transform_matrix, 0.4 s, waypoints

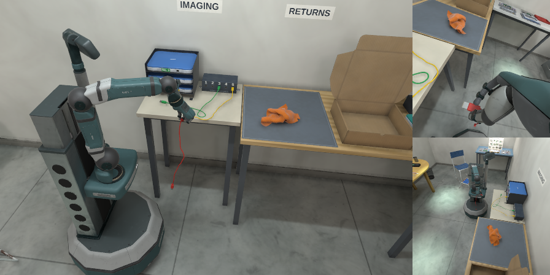R 417 164 906, -24 37 -90, 89 -29 -35, 6, tips 15 21 125, 21 44 118, 5 40 64. Base. Camera 628 -952 1740, -7 77 -64, 99 11 2
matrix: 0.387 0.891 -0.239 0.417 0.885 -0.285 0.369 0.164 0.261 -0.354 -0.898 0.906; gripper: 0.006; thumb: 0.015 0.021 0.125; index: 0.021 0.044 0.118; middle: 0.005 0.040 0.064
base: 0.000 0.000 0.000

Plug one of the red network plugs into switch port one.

matrix: 0.386 0.891 -0.240 0.417 0.885 -0.283 0.371 0.164 0.262 -0.355 -0.897 0.983; gripper: 0.000; thumb: 0.019 0.042 0.121; index: 0.018 0.031 0.110; middle: 0.006 0.041 0.064
